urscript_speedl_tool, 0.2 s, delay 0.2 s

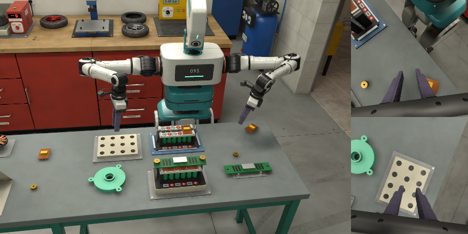R -255 971 1261, -13 99 -5, -37 0 93, 35. L 392 998 1392, -25 96 9, 36 0 93, 36. Base. Camera 1094, 2 58 81, 100 -4 0

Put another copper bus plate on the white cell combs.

speedl(in_tool([0.236, 0.020, 0.081, -0.04, 0.16, 0.19]), a=5) # right
rq_move(184) # right
speedl(in_tool([-0.091, 0.130, 0.019, -0.31, 0.26, 0.87]), a=5) # left
rq_move(183) # left
set_base([0.000, 0.000, 0.00])
